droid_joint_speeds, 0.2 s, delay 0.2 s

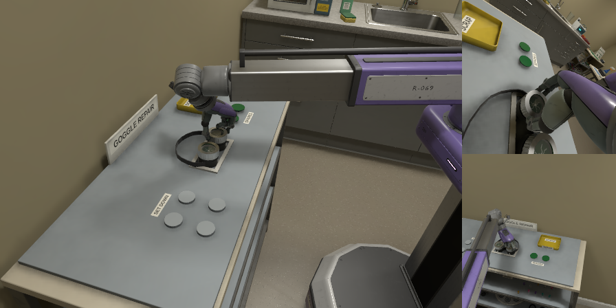R joints 1 85 255 -27 -111 132, 714 -102 903, 0 0 -100, -73 -68 0, 52, tips 15 14 122, 24 81 123, 6 81 123, -8 30 75, -17 31 66. Torso joints 663. Base. Camera 686 752 1467, -2 -80 -60, -100 -2 5

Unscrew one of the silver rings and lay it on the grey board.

[-0.04, -0.01, -0.034, -0.16, 0.18, -0.36, 0.60, 0.000, 0.000, 0.000, -0.001, -0.006, -0.001, 0.000, 0.000, 0.000, 0.001, -0.004, -0.015, -0.001, -0.006, -0.014, 0.000, 0.000, 0.000, 0.00]
